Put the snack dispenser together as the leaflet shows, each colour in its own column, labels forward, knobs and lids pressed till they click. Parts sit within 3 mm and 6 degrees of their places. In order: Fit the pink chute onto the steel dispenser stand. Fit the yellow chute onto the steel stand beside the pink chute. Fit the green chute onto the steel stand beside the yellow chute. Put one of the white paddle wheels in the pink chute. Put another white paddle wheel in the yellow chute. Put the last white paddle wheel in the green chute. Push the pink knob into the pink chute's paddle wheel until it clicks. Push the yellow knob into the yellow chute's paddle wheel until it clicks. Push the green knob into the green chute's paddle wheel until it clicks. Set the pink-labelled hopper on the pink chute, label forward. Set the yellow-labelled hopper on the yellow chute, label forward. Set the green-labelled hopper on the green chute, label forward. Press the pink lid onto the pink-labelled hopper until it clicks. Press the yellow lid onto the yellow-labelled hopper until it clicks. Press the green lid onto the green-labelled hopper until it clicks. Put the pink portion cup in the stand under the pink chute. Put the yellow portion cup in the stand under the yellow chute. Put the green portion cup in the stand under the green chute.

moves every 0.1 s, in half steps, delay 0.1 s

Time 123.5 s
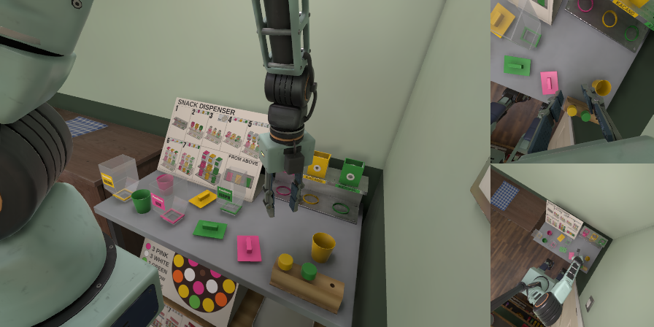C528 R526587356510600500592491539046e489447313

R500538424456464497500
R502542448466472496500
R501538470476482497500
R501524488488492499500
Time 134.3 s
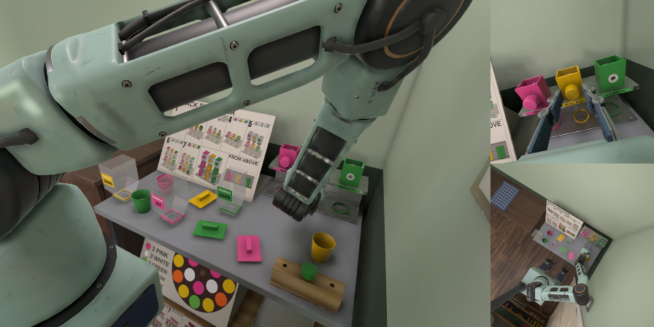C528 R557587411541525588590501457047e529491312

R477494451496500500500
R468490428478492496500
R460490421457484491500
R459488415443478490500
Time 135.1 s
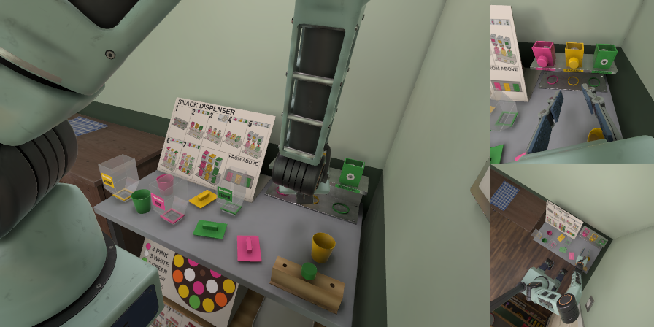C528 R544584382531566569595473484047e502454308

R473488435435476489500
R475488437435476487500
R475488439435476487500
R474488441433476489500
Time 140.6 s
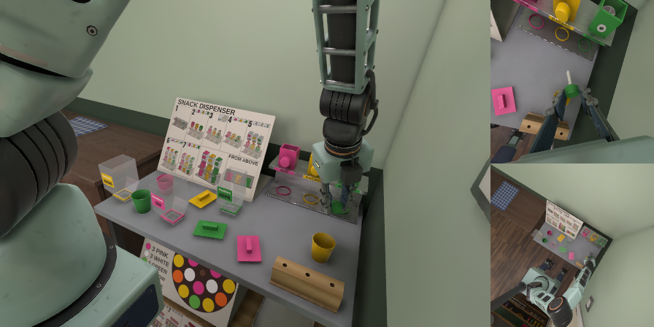C528 R561585371530589535594467505031e503455307

R545510563543536471500
R545504563540534470500
R542502553533530473500
R532504542524524479500
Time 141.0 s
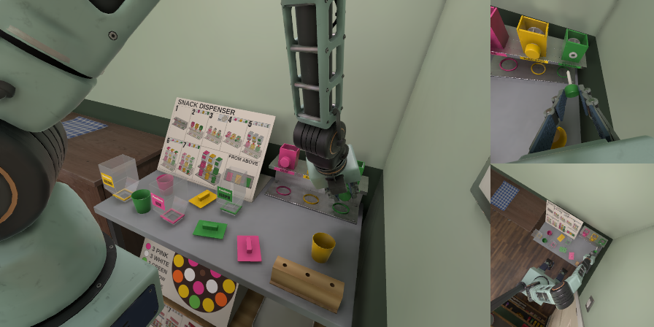C528 R570586384555568548584454471031e502460326

R517502528515514488500
R507502513507506495500
hold
hold
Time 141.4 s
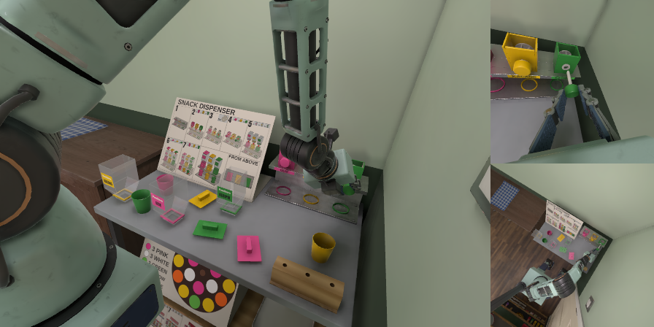C528 R572587388562561549579451462031e502463331

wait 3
R500500504
R499500508
R501500508
R501500508
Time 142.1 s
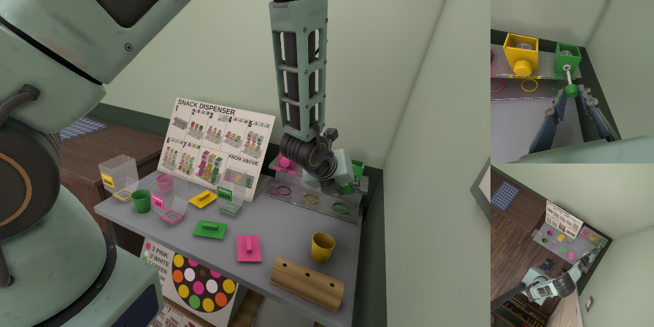C528 R572587389562562549579451462031e502464332

R503500508
R505500509
R507500509
R505500511
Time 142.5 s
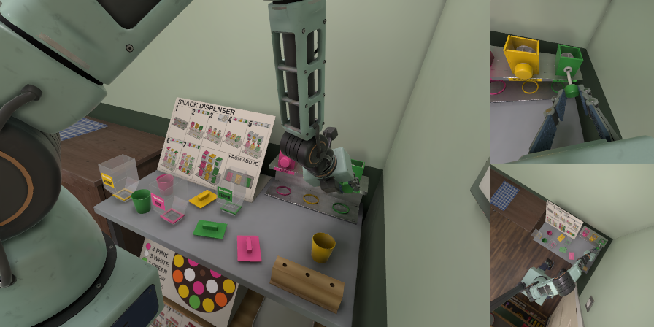C528 R573587391562562549579451462031e502464333

R505500511
R505500511
R505500511
R505500511
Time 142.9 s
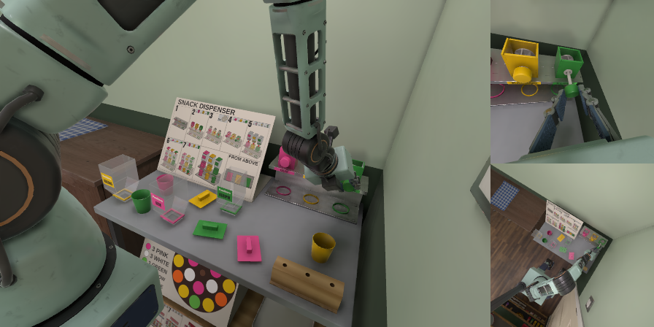C528 R574587393562561549579451462031e502465334

R505500511
R505500511
R505500511
R505500511
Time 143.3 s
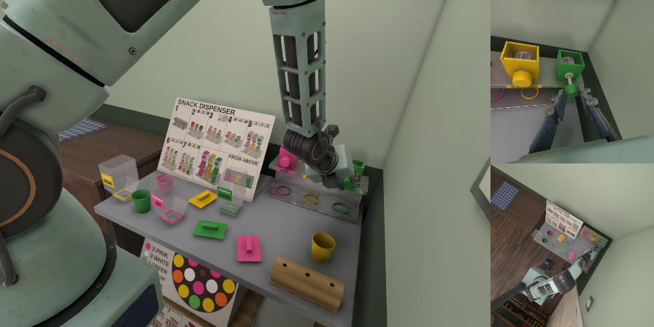C528 R575587395562561549579451462031e502466335

R505500509
R505500509
R505500509
R505500511
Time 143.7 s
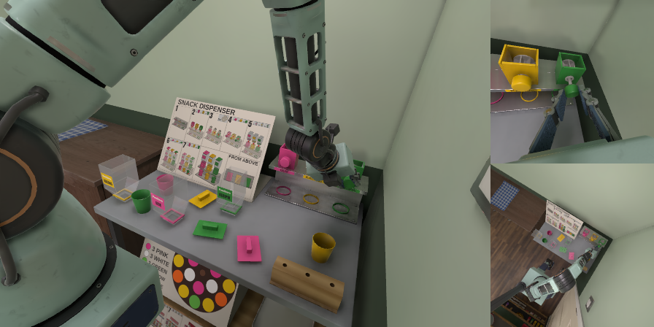C528 R576587397562562549579452462031e502466336

R505500511e504504500
R505500511e504504500
R505500509
R505500511
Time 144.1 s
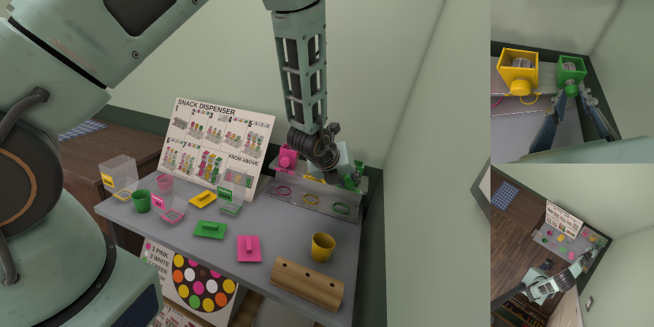C528 R577587399562561549579451462031e503467337

R505500511
R505500511
R505500511
R507500513
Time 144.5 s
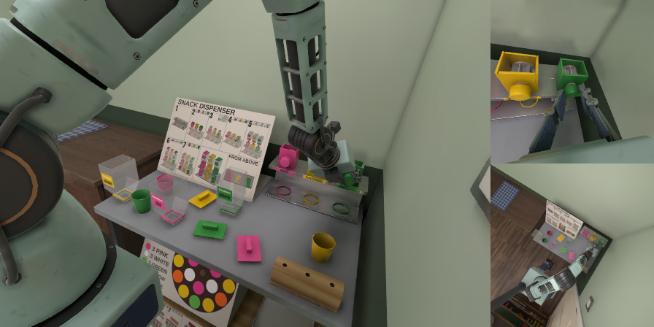C528 R578587401561562549579452462031e502468338

R508502515502500498500
R510502519
R502502502500500500500
hold
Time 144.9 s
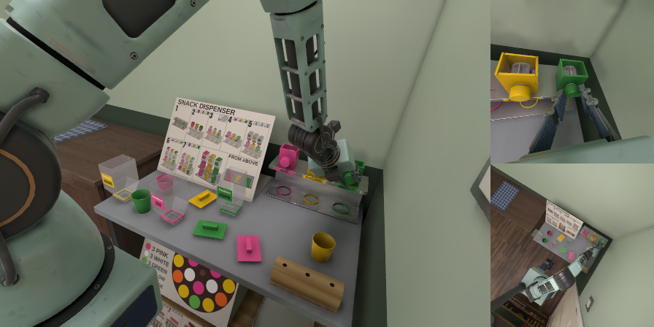C528 R578586402562562548579451462031e502468338

hold
hold
hold
hold
R500502500502500498500
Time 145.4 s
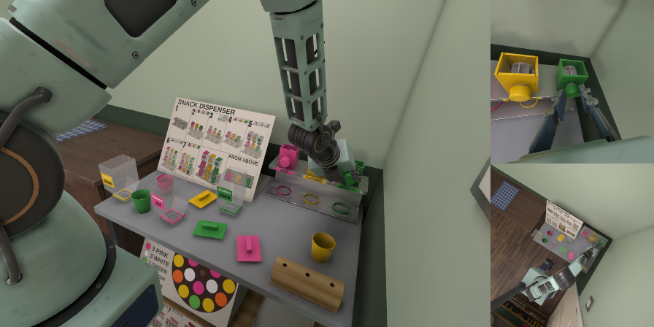C528 R578586401562562548579451462031e502468338

R498502496
hold
hold
hold
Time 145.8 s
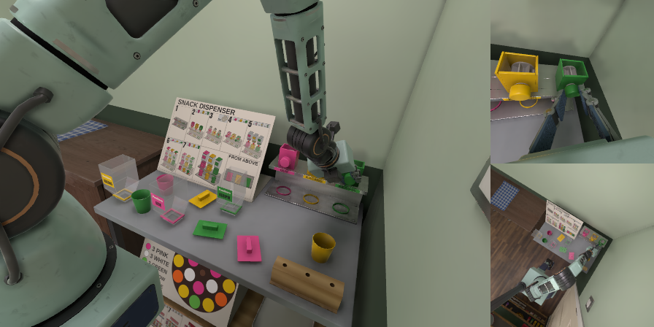C528 R578587401562561549578451461031e502468338

hold
R498502496
R497502494
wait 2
R500500500500500500500
hold
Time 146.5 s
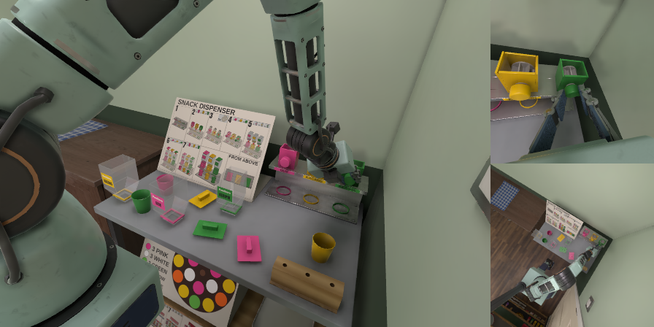C528 R578587401563560549578451461031e502468338

hold
hold
R500500500500500500515
hold
